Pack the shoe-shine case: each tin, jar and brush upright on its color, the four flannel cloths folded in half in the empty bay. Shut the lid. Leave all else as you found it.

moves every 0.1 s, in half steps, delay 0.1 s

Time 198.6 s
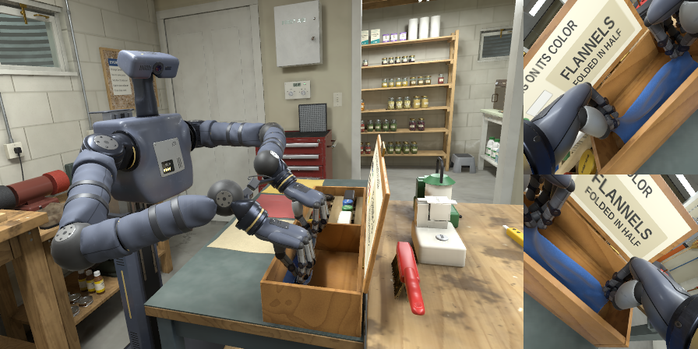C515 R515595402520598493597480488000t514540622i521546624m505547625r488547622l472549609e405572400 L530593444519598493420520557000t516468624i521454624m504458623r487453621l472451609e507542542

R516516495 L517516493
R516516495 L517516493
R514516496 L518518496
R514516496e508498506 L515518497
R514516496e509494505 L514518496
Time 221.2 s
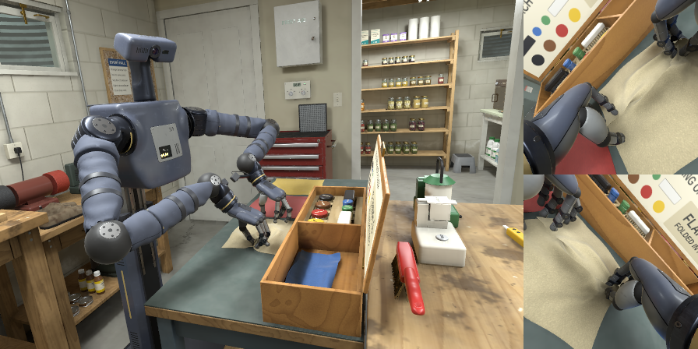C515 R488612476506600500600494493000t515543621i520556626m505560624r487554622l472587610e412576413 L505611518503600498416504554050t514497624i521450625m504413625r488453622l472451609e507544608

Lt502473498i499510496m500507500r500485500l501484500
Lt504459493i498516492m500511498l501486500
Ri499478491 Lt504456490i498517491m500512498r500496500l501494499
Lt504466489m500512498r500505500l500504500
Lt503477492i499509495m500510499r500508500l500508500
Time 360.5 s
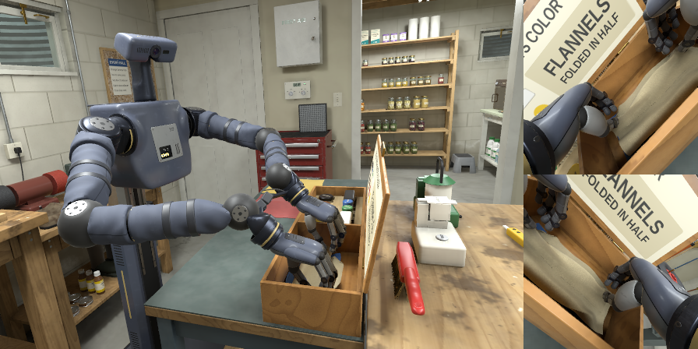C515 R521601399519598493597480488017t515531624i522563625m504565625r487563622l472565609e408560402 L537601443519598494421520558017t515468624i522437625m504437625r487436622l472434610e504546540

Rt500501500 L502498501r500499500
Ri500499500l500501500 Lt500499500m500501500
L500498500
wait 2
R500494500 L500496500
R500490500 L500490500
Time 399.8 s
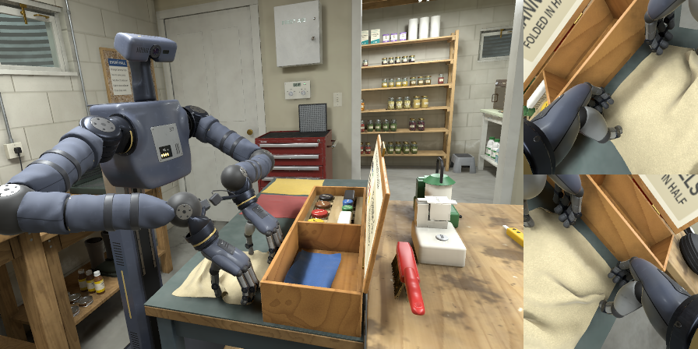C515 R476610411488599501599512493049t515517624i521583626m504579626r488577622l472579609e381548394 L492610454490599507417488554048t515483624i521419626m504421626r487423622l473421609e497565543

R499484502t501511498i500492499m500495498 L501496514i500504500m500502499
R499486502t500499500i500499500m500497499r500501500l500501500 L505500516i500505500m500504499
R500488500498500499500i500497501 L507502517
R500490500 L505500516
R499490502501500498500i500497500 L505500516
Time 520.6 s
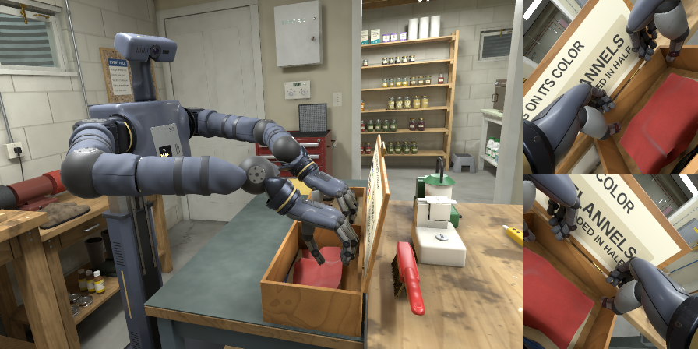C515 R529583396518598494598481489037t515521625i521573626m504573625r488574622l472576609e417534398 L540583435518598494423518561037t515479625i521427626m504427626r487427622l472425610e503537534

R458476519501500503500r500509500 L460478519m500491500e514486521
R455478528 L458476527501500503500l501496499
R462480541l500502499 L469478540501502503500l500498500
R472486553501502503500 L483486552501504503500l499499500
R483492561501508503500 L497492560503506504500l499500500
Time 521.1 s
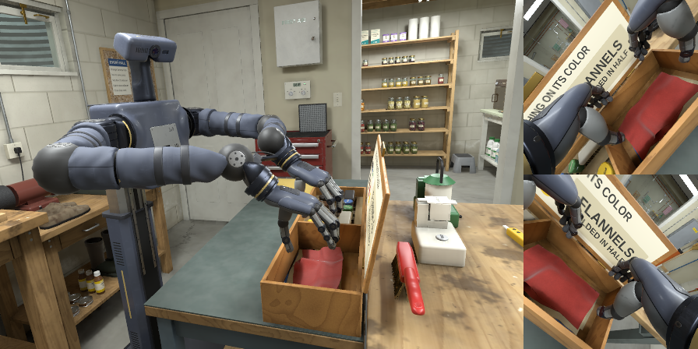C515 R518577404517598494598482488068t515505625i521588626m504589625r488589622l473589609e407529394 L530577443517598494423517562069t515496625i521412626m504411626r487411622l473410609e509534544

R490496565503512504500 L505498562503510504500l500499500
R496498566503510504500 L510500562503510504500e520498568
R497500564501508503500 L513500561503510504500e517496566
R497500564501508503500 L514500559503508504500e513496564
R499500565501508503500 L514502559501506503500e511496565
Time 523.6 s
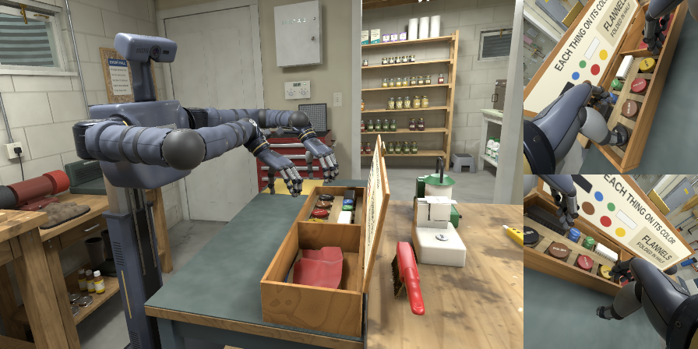C515 R513577491504600496586495449069t515505625i521588626m504589625r488589622l473591608e456531433 L546577524504600496448505585069t515496625i521412626m504411626r487411622l473409609e501532621

R498500512 L503500511500502500500
hold
hold
hold
hold
B500500501
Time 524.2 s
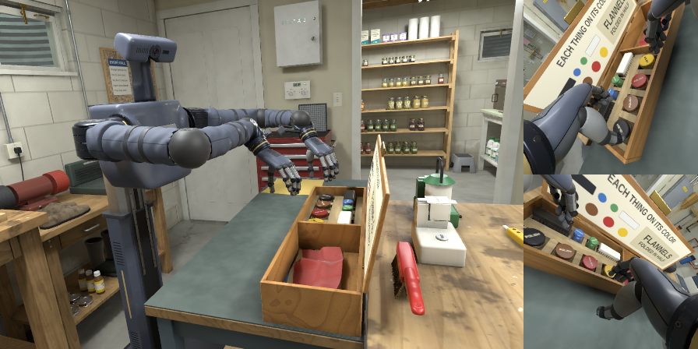C515 R513577494504600496585494448069t515505625i521588626m504589625r488589622l473591608e457531434 L546577526504600496450505586069t515496625i521412626m504411626r487411622l473409609e501532622

B500500508
B500500519
R501498503 L500500504 B500500531
B500500542
R500500504 B500500551
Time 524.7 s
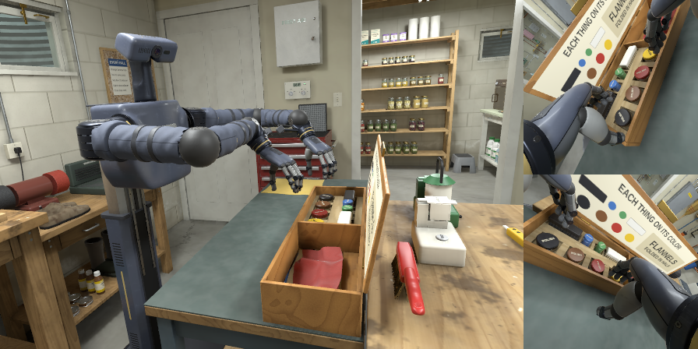C515 R516577504504600496590494456069t515505625i521588626m504589625r488589622l473591608e466531440 L546577540504600497442505581069t515496625i521412626m504411626r487411622l473409609e492532632

R500500504 B500500559
L499498502 B500500566
B500500572
B500500575
B500500577
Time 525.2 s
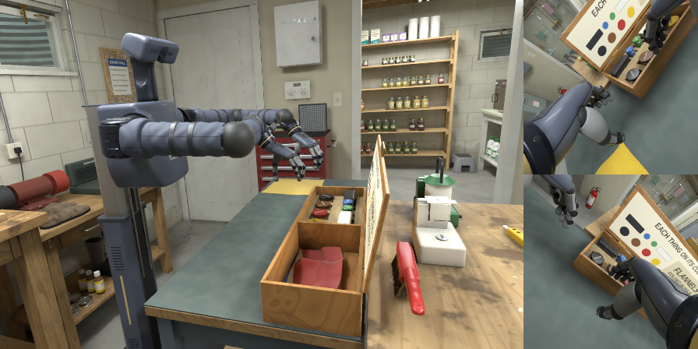C515 R519577534505600497597494477069t515505625i521588626m504589625r488589622l473591608e483531457 L541577575505600498425505566069t515496625i521412626m504411626r487411622l473409609e470532649

L498500499 B500500577
L498500499 B500500575
B500500571
B500500565
B500500558
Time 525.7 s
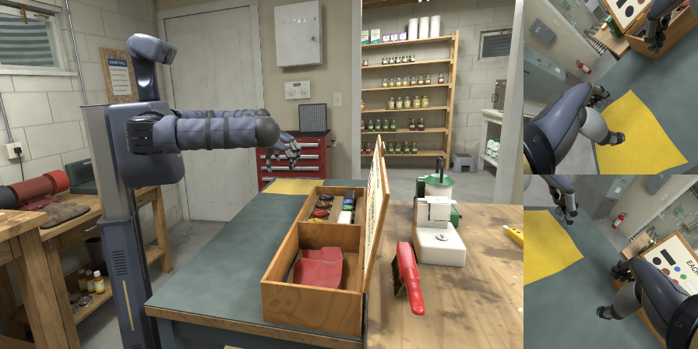C515 R514577569506600499600494506069t515505625i521588626m504589625r488589622l473591608e500531486 L522577615505600499410505542069t515496625i521412626m504411626r487411622l473409609e434532667

B500500549
L502500496 B500500540
B500500529
R502500496 L502498496 B500500517
R503500495 L502498496 B500500506
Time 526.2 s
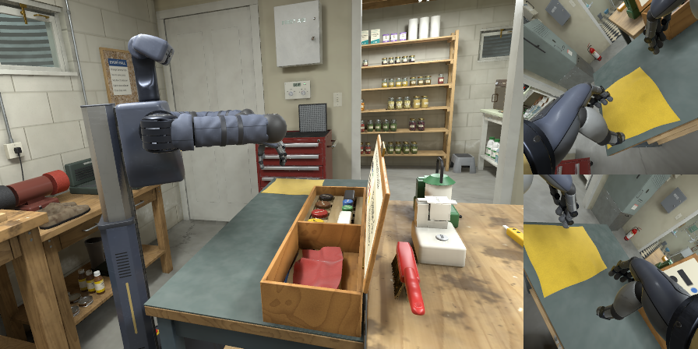C515 R506577588506600499598494521069t515505625i521588626m504589625r488589622l473591608e507531506 L508577634506600500404506528069t515496625i521412626m504411626r487411622l473409609e410532672

hold
hold
hold
hold
R501502503 L504502502
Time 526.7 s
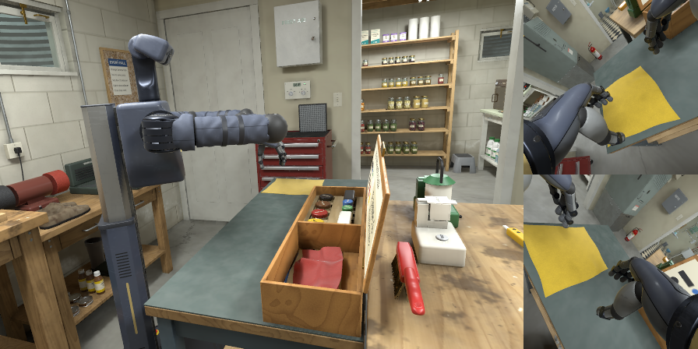C515 R506577588506600500597494522069t515505625i521588626m504589625r488589622l473591608e507531506 L508577634506600500404505527069t515496625i521412626m504411626r487411622l473409609e408532672

R504504505500502500500 L512506504500502500500
R510508507500504500500 L520510506500506500500
R515512510500506500500 L524512511500508500500
R518516514501508503500 L531516514501508503500
R518518517501508503500 L535520514501508503500
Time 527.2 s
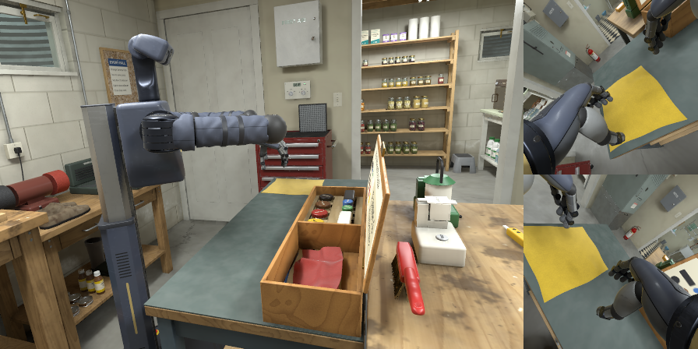C515 R509580590505600500598495517069t515505625i521588626m504589625r488589622l473591608e506532508 L514580637505600500405504532069t515496625i521412626m504411626r487411622l473409609e413533671

R518518517500508500500 L538520514500508500500
R518516517500508500500 L537518515500508500500
R518516517502508501500 L536518517502510501500
R518516517502508501500 L537520515502510501500
R520516518499510502500 L537520515500508500500
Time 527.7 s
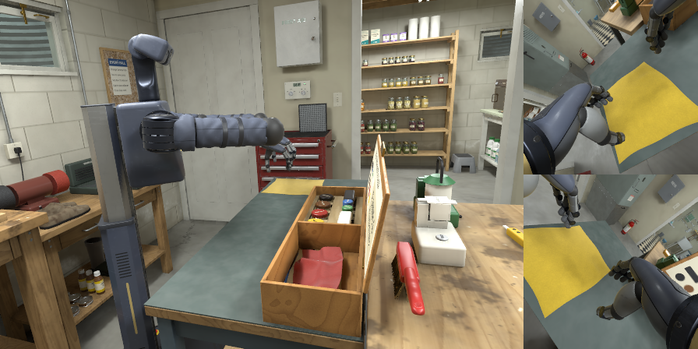C515 R514584595504600500599496510069t515505625i521588626m504589625r488589622l473591608e505534512 L523585640503600500408503540069t515496625i521412626m504411626r487411622l473409609e421536668

R520516518499510502500 L537520515500508500500
R518518517502508501500 L537520515502510501500
R518518517502508501500 L537520515501510503500
R522522519500510500500 L538520514501510503500
R524526522500512500500 L535522514502510501500
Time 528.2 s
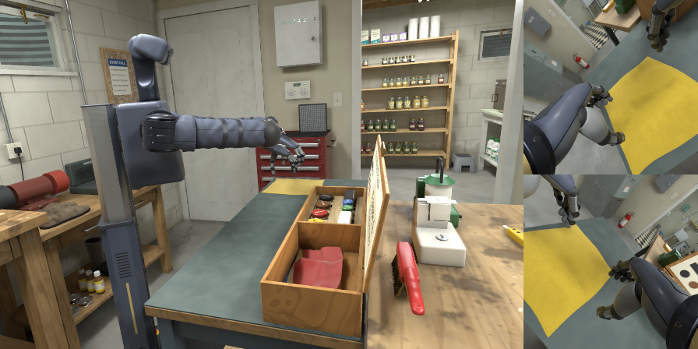C515 R520589599502600499600498501069t515505625i521588626m504589625r488589622l473591608e503536518 L533591645501600499412502548069t515496625i521412626m504411626r487411622l473409609e432540662

R523532521502514501500 L531526514500508500500
R520534518502512501500 L527530512500508500500
R515538515 L521536507
R511542508500502500500 L514540503e522510480
R504542505 L508540502
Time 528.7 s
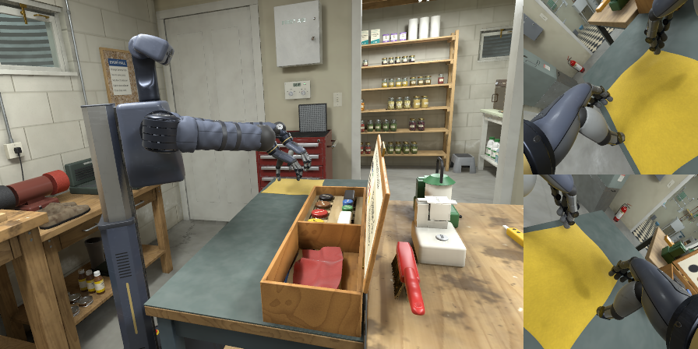C515 R525600605501600499600499492069t515505625i521588626m504589625r488589622l473591608e497542526 L541600648501600499416501554069t515496625i521412626m504411626r487411622l473409609e444544652

R502542501 L503540504
R500538500 L500540500
R500532500 L500534500
R500524500 L500524500
R500516500 L500516500
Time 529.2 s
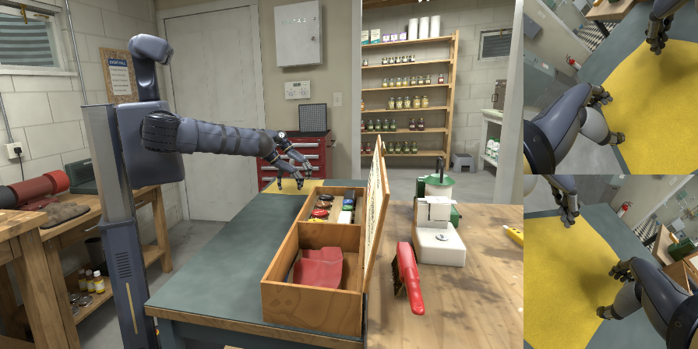C515 R526610605501600499600499492069t515505625i521588626m504589625r488589622l473591608e495546527 L541610648501600499416501554069t515496625i521412626m504411626r487411622l473409609e446549649

L500506500
hold
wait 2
R500502500 L500502500
R500506500
R498508499 L500502500
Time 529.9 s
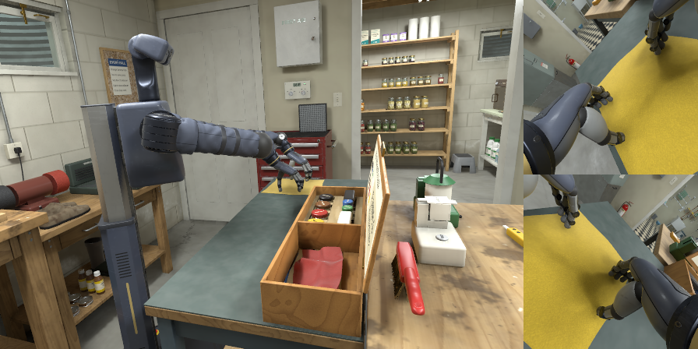C515 R526611605501600500600499492069t515505625i521588626m504589625r488589622l473591608e495547528 L542611648501600500416501553069t515496625i521412626m504411626r487411622l473409609e446549649

R499508497 L500504500t500498500i500501500m500501500r500505500l500505501
R499510497 Lt501493500i500503500m500502500
Lt501491500i500504500m500503500
Lr500502500l500502500
Rt500499499 Lt500495500i500502500m500504500r500503500l500502500
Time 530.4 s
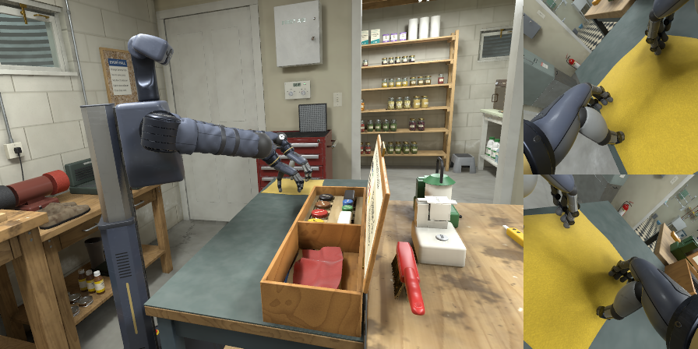C515 R526611605501600500600499492068t515505625i521588626m504589625r488589622l473591608e495547528 L541611648501600500416501553064t515492625i521415626m504412626r487416622l473414610e447549648

Li500502500r500504500l500503499
R500508500 Lt500498500i500501500m500503500
R500508500t500505500i500497500m500496500r500496500l500493501 Lt500495500i500502500m500504500r500503500l500502500
R503508499t500514501i500489500m500488501r500489500l500485501 L503504499t501484498i500508499m500507499
R505508498i500489500r500489500 L505504498t502471495i500515498m500510498
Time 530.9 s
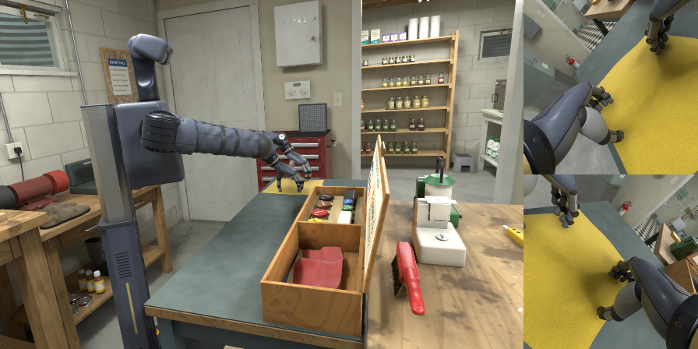C515 R526612605501600500600499492068t515505624i521587626m504588625r488587622l473587609e495547528 L541611648501600500416501553059t515490625i521417626m504415626r487420622l473418609e447549648

R506508497t500502500i500489499m500492500r500488500l500490500 L508506498t503463491i500519497m500512498r500503500l500504500
R507510495t500506500i500498500m500498499r500496500l500501500 L509504496t503470491i500518497m500513498r500508500l500508500
R510508494t501521498i500492499m500495499r500498500l500502500 L508502498i499514497m500512499r500510500l500511500
R508508493t502537493i500487497m500493498l500502500 L506502501t497522507i500492503m500501502r500504500l500504500
R500500500500500500500t503541490i499484496m500491498r500499500l500499500 L500500500t497527509
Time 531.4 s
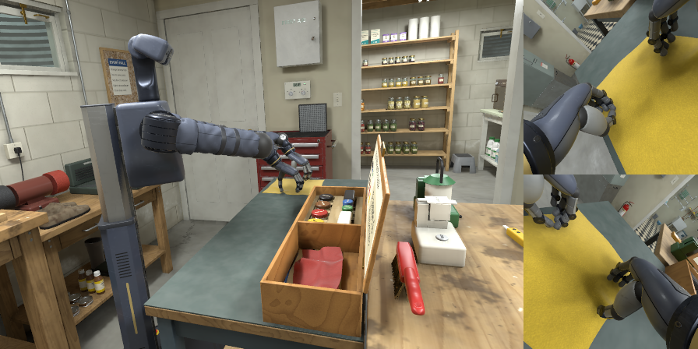C515 R527611605501600500600499492055t515508624i521575625m504580625r488576622l473577609e495547527 L543612647501600500416501554000t518451616i521440622m504432623r487428622l473426610e448550647

Rt503534489i499485496m500489498r500493500l500494500 Lm500495503
Rt502517494i500488498m500489499r500490500l500490500 Li501493501m500496502
Rt500508498i500490498m500490499r500490500l500490500 Lt500506501i501494501m500496502
Rt500506499i500490498m500492499r500492500l500491500 Lt500506501i500495500m500496501
Rt500504500m500494500r500493500l500493500 Lt500506501i500497500m500495501
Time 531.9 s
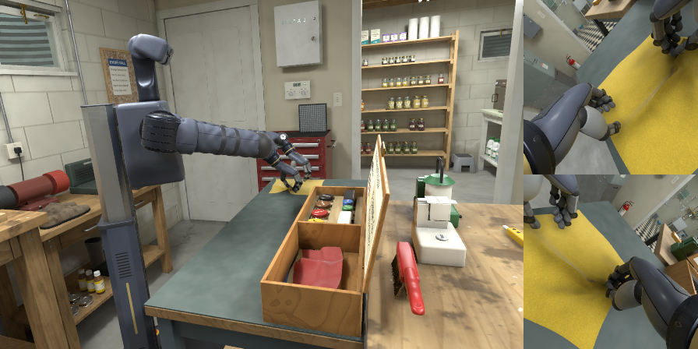C515 R527611605501600500600499492000t517550616i521557622m504563622r488565622l472567609e495547527 L543611647501600500416501554030t515475624i521428626m504430626r487428622l473427609e448549647

Rt500497502i500494499m500498501r500494500l500494500 Lt500506501
Rt499493504i500496500r500495499l500495500 Li500502500
Rt499492504m500501501r500496499l500496500
Rt499491504i500498500m500501501r500497500 Lt500506500
Rt500493503r500497500l500498500 Li500501500
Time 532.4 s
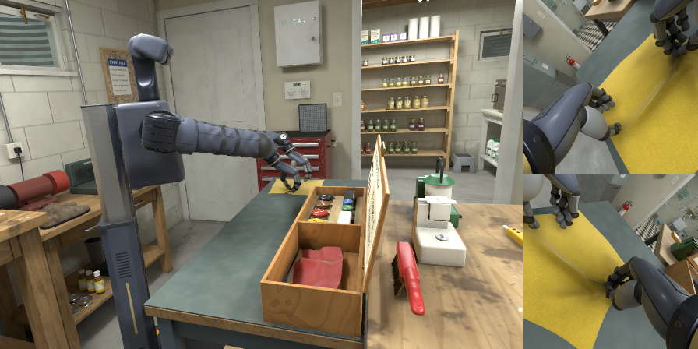C515 R527611605501600500600499492000t516545620i521556624m504560623r488558621l472559609e495547527 L543611647501600500416501554034t515477624i521428626m504428626r487428622l473427609e448549647

Rt499485504i500510502m500505502r500508500l500507500
Rt499476503i500517501m500511501r500512500l500514500 Lm499498500
Rt499475502i500515501m500510501 Lm499499500
Rr500509500l501509500
Rt500494500l500504500 Lt500501501
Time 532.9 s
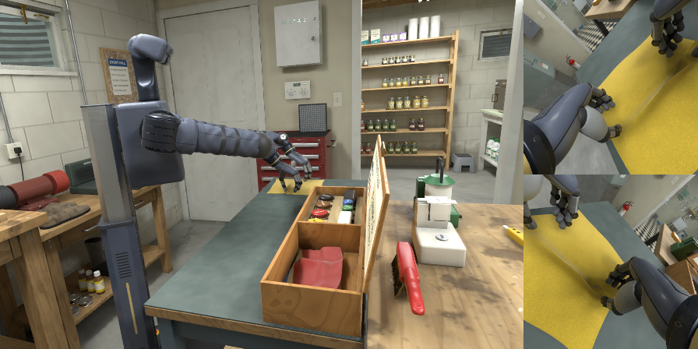C515 R527611605501600500600499492036t515519624i521570625m504570625r488567622l472571609e495547527 L543611647501600500416501554037t515480624i521429626m504427625r487428622l473427609e448549647

Rt500500501
Rt500503500 Lm501500500
Rt500504500 Lt501500500m501501500
R502502501t500498500i500506500m500506500r500506500l500506500 Lt501505500i500496500m500497500r500496500l500495500
R504500500t500494500i500508500m500508500r500508500l500508500 L497500501t501515499i500487500m500489500r500488500l500487500
R507498499499500497500 L496494503t501526499i500480500m500481500r500485501l500483499
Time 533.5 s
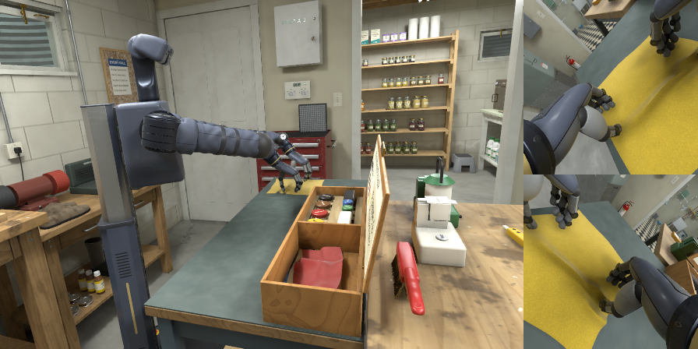C515 R527611605501600500600499493042t515517625i521574625m504574625r487574622l472577610e495547527 L543611647501600500416501554039t515480625i521426626m504426626r487426622l473424610e448549647

R508496498t500495500r500504500 L496488503t500524498m500483499r500485500
R505494498 L498486499t500508500m500491500r500490499
R504496497501500498500t500501500 L498490499498500499500t499497501l500497499
R504498497t500502500 Lt500494501
R504500497499500497500t500503500 L497500501t500496500
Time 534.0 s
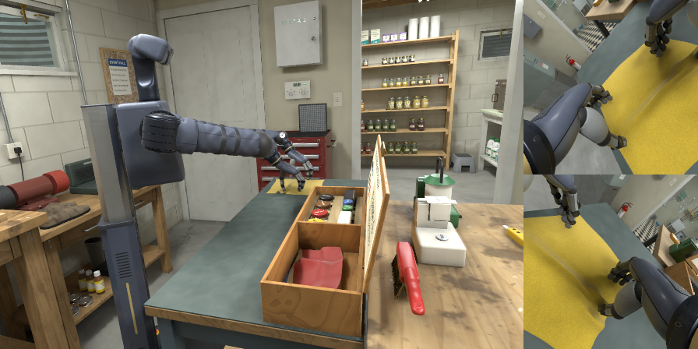C515 R528610604502600500600498492053t515512625i521579625m504579625r487580622l472581610e496546527 L542609648501600499416501554079t515502624i521408626m504408626r487408622l472408608e447549649

L497500501
Rt500501500
L497498501
L496498500
L496500500499500497500
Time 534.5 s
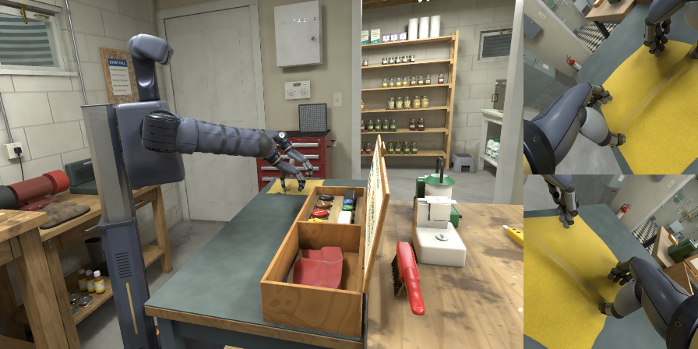C515 R529610604503600499600497492050t515514625i521579625m504579625r487580622l472581610e496546527 L542609648501600499416502553075t515498624i521408626m504408626r487408621l472407608e446549650

hold
hold
L500502500
L498504499
L498508499
